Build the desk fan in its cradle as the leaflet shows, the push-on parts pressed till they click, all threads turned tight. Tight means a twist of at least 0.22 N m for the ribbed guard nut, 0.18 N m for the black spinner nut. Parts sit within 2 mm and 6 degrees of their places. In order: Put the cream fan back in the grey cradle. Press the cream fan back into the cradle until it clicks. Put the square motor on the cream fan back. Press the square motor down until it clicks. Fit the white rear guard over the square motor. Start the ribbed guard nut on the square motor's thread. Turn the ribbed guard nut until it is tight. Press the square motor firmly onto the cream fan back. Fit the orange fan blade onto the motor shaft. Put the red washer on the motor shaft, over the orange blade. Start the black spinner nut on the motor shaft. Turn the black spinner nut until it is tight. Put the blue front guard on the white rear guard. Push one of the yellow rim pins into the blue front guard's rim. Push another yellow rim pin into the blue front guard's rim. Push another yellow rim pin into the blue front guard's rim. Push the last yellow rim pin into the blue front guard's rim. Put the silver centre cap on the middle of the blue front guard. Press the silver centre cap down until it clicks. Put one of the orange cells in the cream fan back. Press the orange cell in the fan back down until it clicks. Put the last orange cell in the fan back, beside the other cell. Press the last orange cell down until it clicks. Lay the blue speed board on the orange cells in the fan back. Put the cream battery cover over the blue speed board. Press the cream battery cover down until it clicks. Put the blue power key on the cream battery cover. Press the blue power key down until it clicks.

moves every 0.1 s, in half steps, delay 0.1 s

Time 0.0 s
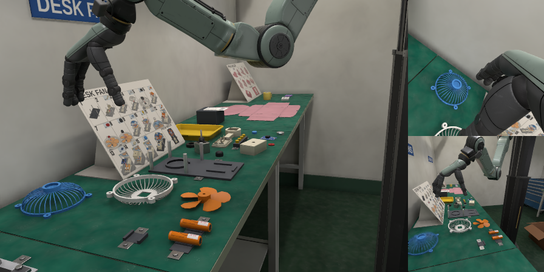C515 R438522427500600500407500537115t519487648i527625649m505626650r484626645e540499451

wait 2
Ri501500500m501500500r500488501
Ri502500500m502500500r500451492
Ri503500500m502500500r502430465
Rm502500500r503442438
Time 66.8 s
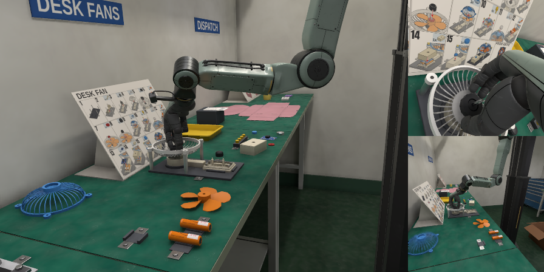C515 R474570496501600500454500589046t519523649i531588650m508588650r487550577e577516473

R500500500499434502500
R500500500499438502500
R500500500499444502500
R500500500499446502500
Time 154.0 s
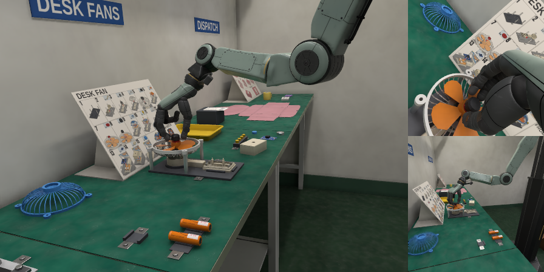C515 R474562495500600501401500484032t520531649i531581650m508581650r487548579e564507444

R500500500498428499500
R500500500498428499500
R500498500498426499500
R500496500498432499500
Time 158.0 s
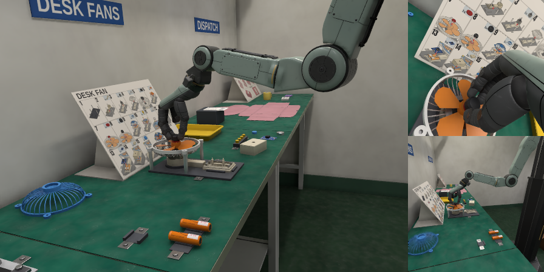C515 R474562495500600499420501560019t520536649i531575650m508574650r487551567e571512431

R501500503502558501500
R502498501502558501500
R501500503501558498500
R501500503499560497500
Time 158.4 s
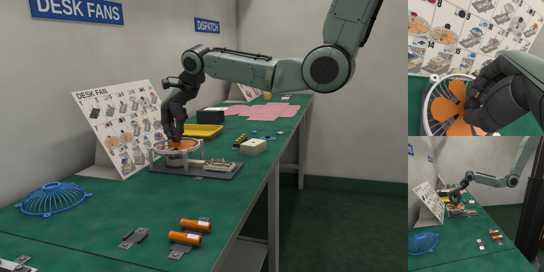C515 R474562495499600500453500588019t520536649i530574650m508573650r487551567e567512429

R500500500501564498500
R500500500501566498500
R501502498498568499500
R501502498498572499500
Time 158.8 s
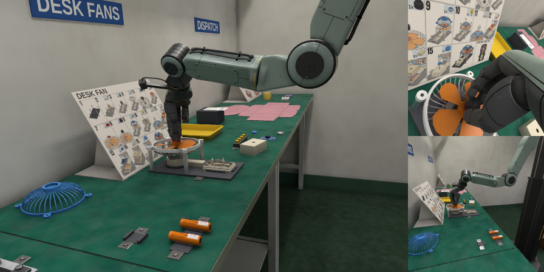C515 R474561496499600500502500600019t519536649i530574650m508574650r487551567e557508430

R501502498499576497500
R500502500499576497500
R500502500499574497500
R503502499499572497500
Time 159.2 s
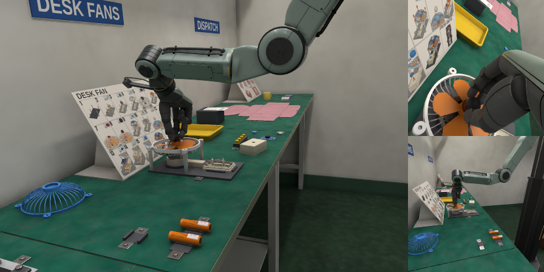C515 R474562496499600501556500583019t519536649i530574650m508574650r487551567e541499435

R503502499498562499500
R503502499497554498500
R503502499497550498500
R503502499497544498500
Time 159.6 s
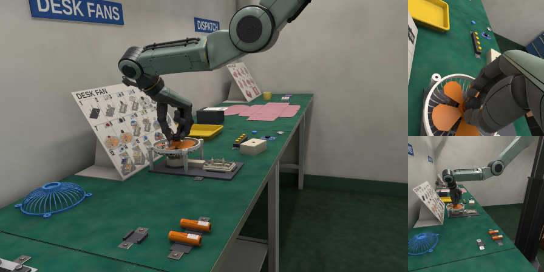C515 R474562496499600501586500551019t519536649i530574650m508574650r487551567e528486442

R503500499498526499500
hold
hold
Rt501511497m500496498r500501500
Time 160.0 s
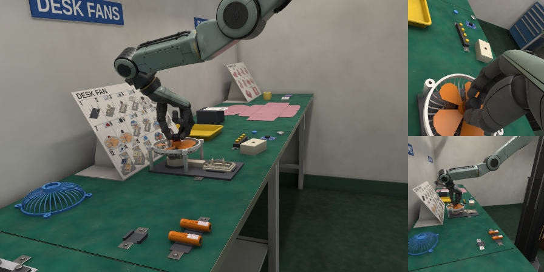C515 R475562496500600501591500541019t519536649i530574650m508574650r487551567e524481445

Rt501508498i500496499m500497499
R500502500498498499500t500504499i500498499m500499499
R500500500500496500500t500500501i499500500m500499500r500499500
R500500500500496500500t500499500i499501500m500501500
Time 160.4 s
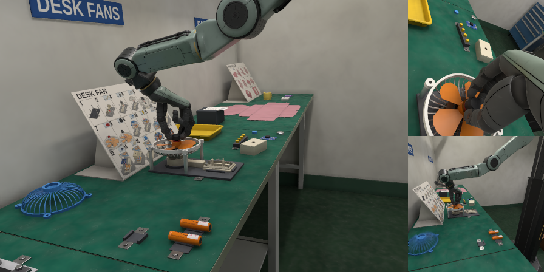C515 R474562496500600500590500543021t519535649i531575650m508574650r487551567e524482445

Ri500501500
R500500500500496500500t500500499i500501500m500502500
R500500500500488500500t500499500i500502500m500502500
R500500500500474500500t500496500i500505500m500505500r500500501
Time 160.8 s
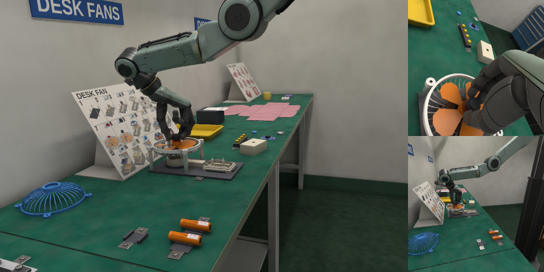C515 R474562496500600500588500547024t519533649i530576650m508576650r487551567e526484444

R500500500500456500500m500505500r500498506
R501500498500446500500r500499508
R501500498502442501500t501500500r500499507
R500502500502432501500r500499506
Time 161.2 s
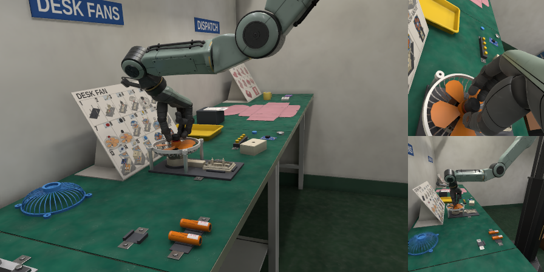C515 R474561496500600500564500577032t519530649i530581650m508581650r487549575e537496437

R500502500500424500500
R500500500500422500500t500501500r500500503
R500500500501422503500
R500500500501422503500m501500500
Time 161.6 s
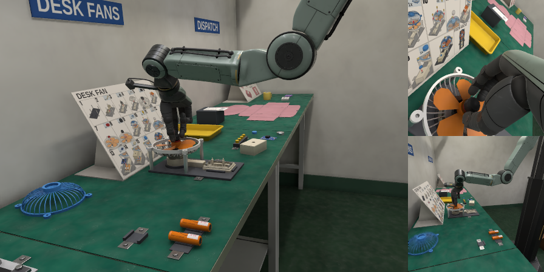C515 R474562495501600499503501600031t520531649i530581650m508581650r487548580e554507431

R500500500501428503500
R500500500501434503500
R499502502501436503500
R497502501499438502500
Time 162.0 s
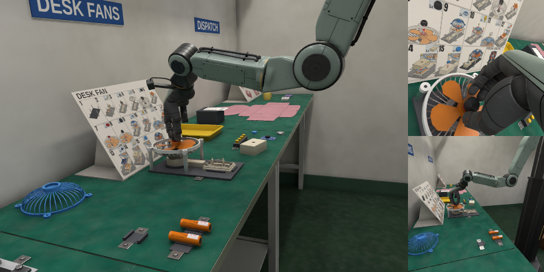C515 R474562496501600500459500591031t520531649i530581650m509581650r487549580e566512429

R498500499499442502500
R500500500499444502500
R500502500499444502500
R499500502499442502500
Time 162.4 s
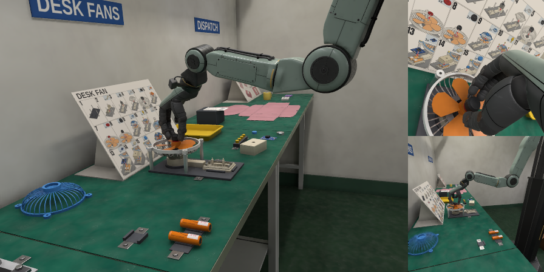C515 R474562495501600500420501561031t520531649i530581650m509581650r487549580e571513431

R499500502499442502500
R499498502499444502500
R500500500497442501500
R500500500497440501500
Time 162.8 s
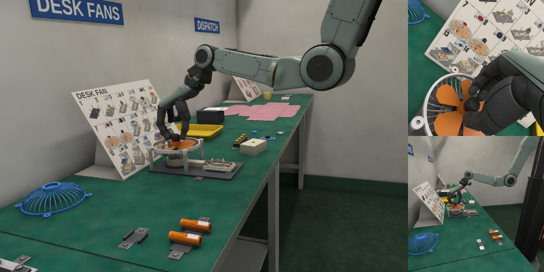C515 R474562495501600501402500520031t520531649i530581650m509581650r487549580e569511436

R499500502497438501500
R500500500497434501500
R500500500498432499500
R500500500498430499500
